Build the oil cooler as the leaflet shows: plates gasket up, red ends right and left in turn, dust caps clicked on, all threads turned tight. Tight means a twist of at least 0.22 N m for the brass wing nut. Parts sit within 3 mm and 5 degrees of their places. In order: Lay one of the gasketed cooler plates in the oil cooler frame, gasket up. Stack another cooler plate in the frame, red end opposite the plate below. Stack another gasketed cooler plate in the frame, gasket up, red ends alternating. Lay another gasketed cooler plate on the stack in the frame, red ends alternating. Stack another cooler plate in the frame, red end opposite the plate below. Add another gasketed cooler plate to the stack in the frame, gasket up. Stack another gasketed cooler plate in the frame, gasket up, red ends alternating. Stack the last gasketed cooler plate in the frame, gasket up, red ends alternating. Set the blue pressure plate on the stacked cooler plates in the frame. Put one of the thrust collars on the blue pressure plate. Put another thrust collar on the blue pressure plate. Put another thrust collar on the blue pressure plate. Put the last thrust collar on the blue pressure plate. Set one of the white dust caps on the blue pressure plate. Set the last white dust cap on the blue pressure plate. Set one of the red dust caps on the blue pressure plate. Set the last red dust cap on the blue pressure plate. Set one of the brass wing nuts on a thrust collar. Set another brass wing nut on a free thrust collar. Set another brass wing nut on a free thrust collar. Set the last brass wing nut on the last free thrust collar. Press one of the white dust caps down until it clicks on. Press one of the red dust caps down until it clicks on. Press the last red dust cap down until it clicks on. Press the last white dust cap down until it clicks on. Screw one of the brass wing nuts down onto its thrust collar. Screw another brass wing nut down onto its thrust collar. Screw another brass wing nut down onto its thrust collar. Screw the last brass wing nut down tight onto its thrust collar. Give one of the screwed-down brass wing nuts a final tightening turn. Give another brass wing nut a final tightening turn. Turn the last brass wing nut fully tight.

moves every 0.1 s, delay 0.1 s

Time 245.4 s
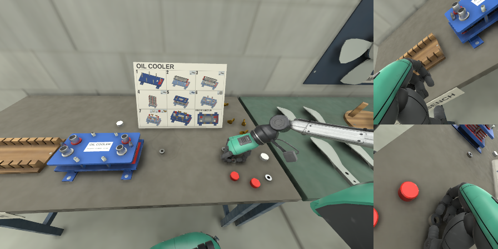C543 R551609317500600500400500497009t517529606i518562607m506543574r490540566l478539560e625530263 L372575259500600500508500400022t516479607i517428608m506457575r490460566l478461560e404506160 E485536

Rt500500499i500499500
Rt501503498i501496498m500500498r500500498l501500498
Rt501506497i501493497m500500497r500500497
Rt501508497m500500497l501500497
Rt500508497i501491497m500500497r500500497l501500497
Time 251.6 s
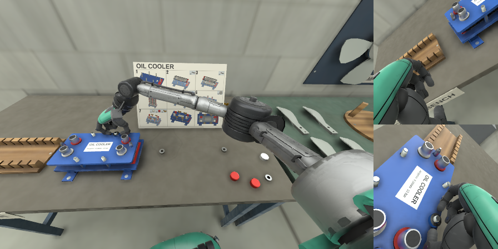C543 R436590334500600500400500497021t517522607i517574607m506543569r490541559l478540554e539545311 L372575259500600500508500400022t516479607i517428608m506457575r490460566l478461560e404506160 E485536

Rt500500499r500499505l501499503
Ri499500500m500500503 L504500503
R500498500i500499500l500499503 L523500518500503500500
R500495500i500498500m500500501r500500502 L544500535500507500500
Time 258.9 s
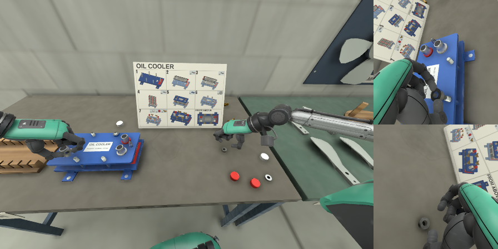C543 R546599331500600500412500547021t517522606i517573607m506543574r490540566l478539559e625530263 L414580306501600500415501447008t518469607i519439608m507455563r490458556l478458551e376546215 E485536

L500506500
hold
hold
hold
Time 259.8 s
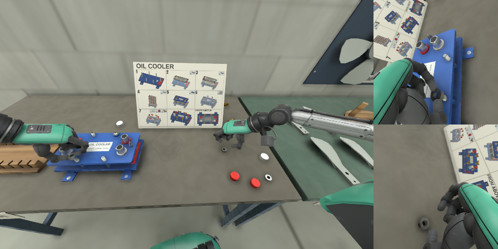C543 R546599331500600500412500547021t517522606i517573607m506543574r490540566l478539559e625530263 L415584306501600500415501447008t518469607i519439608m507455563r490458556l478458551e376547215 E485536

L500505500
L500505500
hold
hold
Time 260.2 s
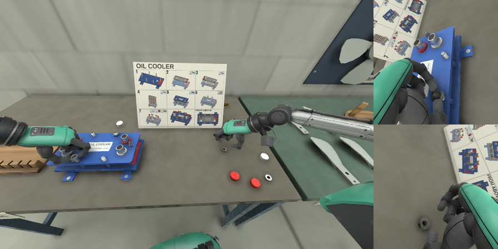C543 R546599331500600500412500547021t517522606i517573607m506543574r490540566l478539559e625530263 L415586306501600500415501447008t518469607i519439608m507455563r490458556l478458551e376547215 E485536

hold
hold
R499508500 L500503499
R499517500 L500505499
R499520500 L500507500
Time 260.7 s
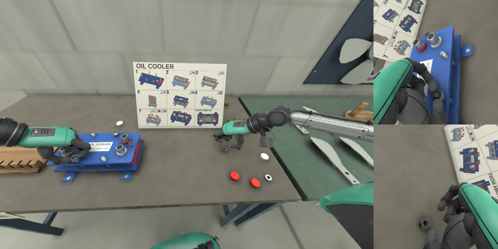C543 R545602331500600500412500547021t517522606i517573607m506543574r490540566l478539559e624531264 L415587306501600500415501447008t518469607i519439608m507455563r490458556l478458551e376547215 E485536

R499518500 L500506500t500495498i500508496r500499500
R499514500 L500504499t500498499i500503499
R500512499t500502500i500497500 Lt500501500i500499500r500501500
Rt500504500i500495500 Lt500502500r500501500
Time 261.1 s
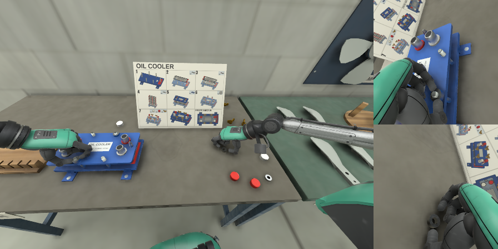C543 R545609331500600500412500547020t517522606i517572607m506543574r490540566l478539559e624532266 L415588306501600500415501447008t518470607i519438608m507455563r490458556l478458551e376548214 E485536

R500502500i501495500 L500501500t500503500i501498500
Ri501496501 Lt500503500i500497500
Rt501502501i501496501 Lt499506501i499493500m500501502r500500501l500501501
Ri500496501 Lt498510501i498488500m500501505r500502503
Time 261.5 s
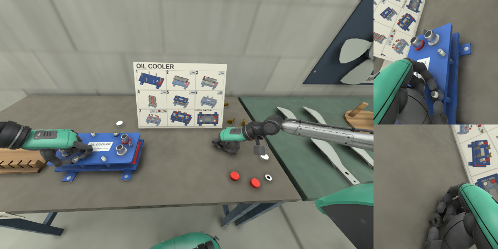C543 R545609331500600500412500547014t517526606i518566607m506543574r490540566l478539559e624532266 L415588306501600500415501447013t518473607i519435608m507455563r490459556l478459551e376548215 E485536

Rt501503501i500496501 Lt499511501i498488499m500502507r500501506l501502505
Rt501503500i500495500 Lt499509500i498491499m500501507r500501504l501501504
R500501500t500504500i500495500 Lt499505499i498497499m500500506r500500503l501502504
Rt500500499i500499500 Li499503500r500500502l500501504
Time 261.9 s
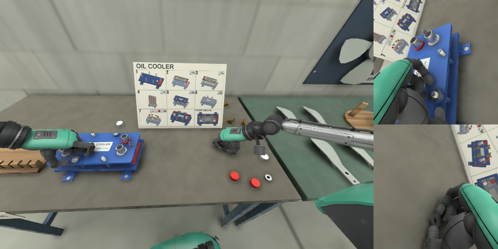C543 R545609331500600500412500547009t517528607i518562608m506543574r490540566l478539559e624532266 L415588306500600500415500447028t516483607i516423607m507457571r490460562l479461556e376548215 E485536

Rt500502499i500498499m500500499r500500499l501500499 Lt500501499m500500503r500500502l500500504
Rt500506497i501495497m500500497r500500497l501500497 Lt500500499r500500502
Rt501508497i502493497 Lt501499499i500502500r500500502
Ri501493497m500500497r500500497 L500498500r500500502
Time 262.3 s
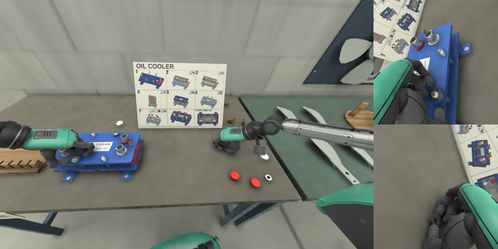C543 R545609331500600500412500547008t518530606i518562607m506544572r490540564l479539557e624532266 L415588306500600500415500447025t516482606i517427607m507457574r490460564l479461559e376548215 E485536

Rt500507497i501491497m500500497r500500497l500500498 L500495500t501499499r500500502
Rm500500497r500500497l500500498 L500488500t501498500
Rm500500497r500500497l500500498 L498482498500498500500t499500500
Rm500500497r500500497l501501498 L486478486500490500500t499498500i500503499m500500499r500500499l500500499
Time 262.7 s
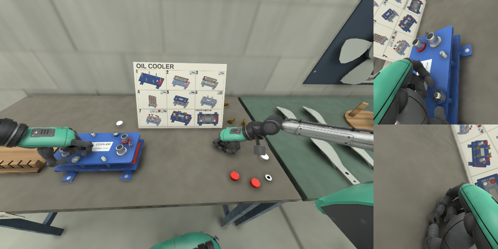C543 R545609331500600500412500547007t518530606i518562607m506544568r490540560l479540555e624532266 L415584305500600500416500446023t517480606i517428607m507457574r490460566l479461559e376546214 E485536

L474478472500481500500t499501500i500500501m500499500r500499500l500501500
R501499500m500500497r500501498l500501498 L467478463500476500500i500499500e506417441
R501495499 L465477460500474500500t500501501r500500501l500500501e520419443
R492487498 L460479458500471500500i500497500
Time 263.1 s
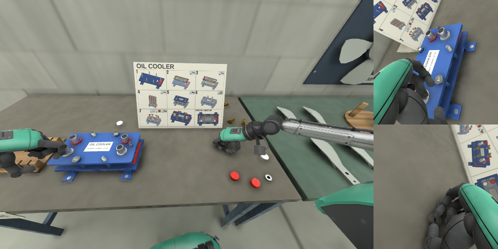C543 R545608331500600500412500547007t518531606i518562608m506544565r491540558l479541553e624532266 L403575292500600501436501423024t516481606i517428607m507456574r490459566l478461560e379517192 E485536

R471474494i502490495m500501498r499501498l500501498 L458488454499469500500
R453465490 L455495451499468500500t500501500i499497500
R445461487 L454498451499468500500
R444460487m500501499r500502499e482510534 L457499454499470500500
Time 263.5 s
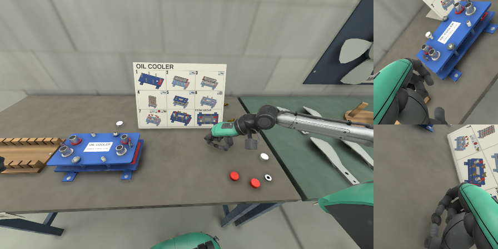C543 R532598328500600500412500547007t518531606i518562608m506545563r490541556l478542551e622534269 L387572275500600500471500404026t516481607i516425607m507456574r490460566l478461560e391501176 E485536

R445461488 L465500461499474500500t500501500i500499500
R445463488 L474502470499480501500e522495483
R444467487 L484507482499488501500e510500491
R441473486 L492510492e502500498
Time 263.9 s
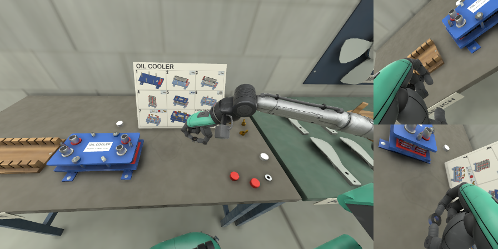C543 R506580322500600500412500547008t518531606i518562608m506545563r490543556l478542551e609539290 L373573259500600500507500400028t516483607i516424607m507456574r490460566l478461560e405495164 E485536

R438485486 L497507498500499500500
R435495486
R434499485 L500500500
R433500484500500501500e433503528
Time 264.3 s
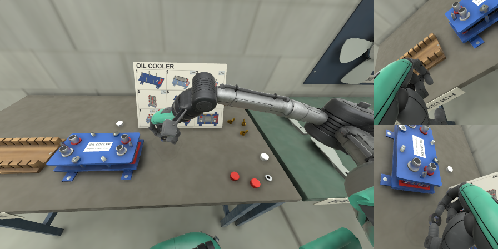C543 R479576316501600500412501547008t518531606i518562608m506545563r490543556l478542551e584542307 L372574259500600500508500400028t516483607i516424607m507456574r490460566l478461560e406495164 E485536

R433500484e432499521
R436500484
R441500486
R448500488
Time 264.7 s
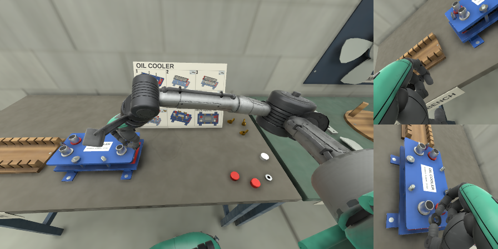C543 R452576310501600500412501547008t518531606i518562608m506545563r490543556l478542551e557542314 L372574259500600500508500400028t516483607i516424607m507456574r490460566l478461560e406495164 E485536

R457501490
R468503492
R482508496
R492512499
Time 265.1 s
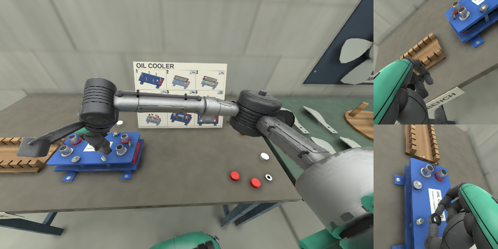C543 R438577307500600500412500547008t518531606i518562608m506545563r490543556l478542551e543542313 L372574259500600500508500400028t516483607i516424607m507456574r490460566l478461560e406495164 E485536

R498514500e500503499
R500512500
R501508500
R500506500
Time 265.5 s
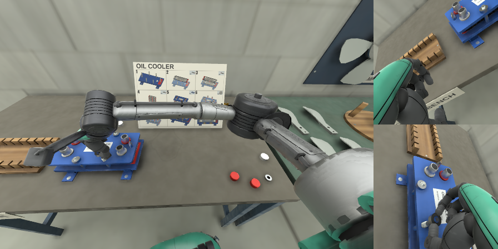C543 R437582307500600500412500547008t518531606i518562608m506545563r490543556l478542551e542544312 L372574259500600500508500400028t516483607i516424607m507456574r490460566l478461560e405495164 E485536

R500503500t498506497i502490494
hold
hold
hold
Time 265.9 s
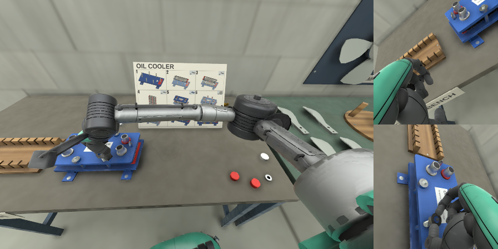C543 R437583307500600500412500547008t517531607i518562608m506545563r490543556l478542551e542545312 L372574259500600500508500400028t516483607i516424607m507456574r490460566l478461560e405495164 E485536

R501502500
R502505499
R501506499
R500505500
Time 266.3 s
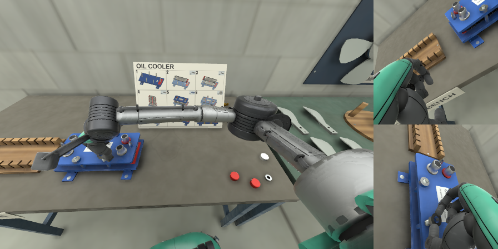C543 R438585306500600500412500547008t517531607i518562608m506545563r490543556l478542551e543545312 L372574259500600500508500400028t516483607i516424607m507456574r490460566l478461560e405495164 E485536

R500505500
R500505500
hold
hold
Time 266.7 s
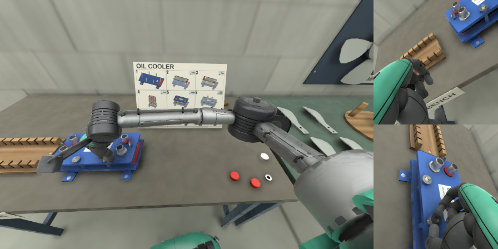C543 R438587306500600500412500547008t517531607i518562608m506545563r490543556l478542551e543546312 L372574259500600500508500400028t516483607i516424607m507456574r490460566l478461560e405495164 E485536

hold
R501502499
R500505499
R500507500
R500507500t500504498i502492496
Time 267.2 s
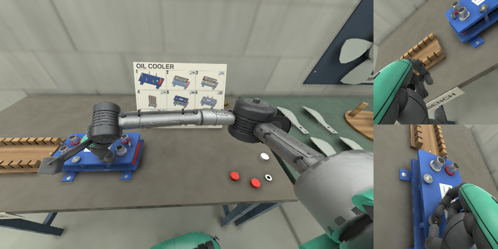C543 R438588306500600500412500547008t517531607i518562608m506545563r490543556l478542551e543547312 L372574259500600500508500400028t516483607i516424607m507456574r490460566l478461560e405495164 E485536

Rt500502500i501497499
Rt500499500i500501500
Rt500499500
Rt500498500i499502500
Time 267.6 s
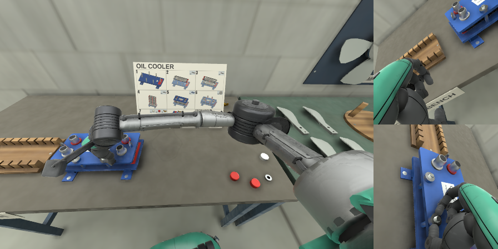C543 R438590306500600500412500547009t517530607i518563608m506545563r490543556l478542551e543548312 L372574259500600500508500400028t516483607i516424607m507456574r490460566l478461560e405495164 E485536

Rt499497500i499503500
Rt499494500i499507500m500499502r500499501l500499501
Rt499490501i499510500m500499505r500499502
Rt500490502i499510500m500499506r500498506l500499504
